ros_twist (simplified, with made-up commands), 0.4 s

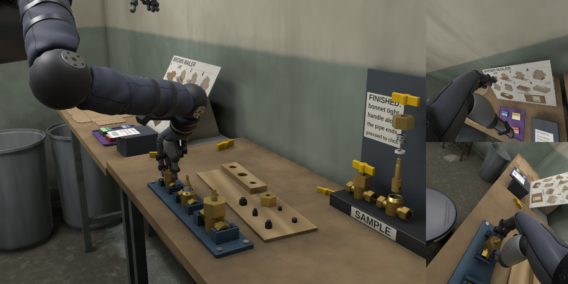R 225 -405 51, 0 0 -100, 56 83 0, 18, tips 11 30 123, 25 63 125, 5 62 125, -10 40 59, -21 40 53. L 580 -94 427, 0 0 -100, -100 0 0, 96, tips 15 12 123, 21 -106 124, 4 -106 125, -13 -107 122, -28 -104 102. Base. Camera -624 -1000 448, 83 47 -30, 48 -88 -3

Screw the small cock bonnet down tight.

right_twist: {linear: {x: 0.000, y: -0.001, z: 0.000}, angular: {x: 0.00, y: 0.00, z: -1.16}}
right_gripper: {position: 0.002}
right_thumb: {thumb_x: 0.006, thumb_y: 0.000, thumb_z: 0.000}
right_index: {index_x: -0.001, index_y: -0.003, index_z: 0.000}
right_middle: {middle_x: 0.000, middle_y: 0.000, middle_z: 0.000}
right_ring: {ring_x: 0.000, ring_y: 0.001, ring_z: -0.003}
right_little: {little_x: -0.001, little_y: 0.001, little_z: -0.003}
left_twist: {linear: {x: 0.000, y: 0.000, z: 0.000}, angular: {x: 0.00, y: 0.00, z: 0.00}}
left_gripper: {position: 0.096}
left_thumb: {thumb_x: 0.000, thumb_y: 0.000, thumb_z: 0.000}
left_index: {index_x: 0.000, index_y: 0.000, index_z: 0.000}
left_middle: {middle_x: 0.000, middle_y: 0.000, middle_z: 0.000}
left_ring: {ring_x: 0.000, ring_y: 0.000, ring_z: 0.000}
left_little: {little_x: 0.000, little_y: 0.000, little_z: 0.000}
cmd_vel: {linear: {x: 0.000, y: 0.000}, angular: {z: 0.000}}
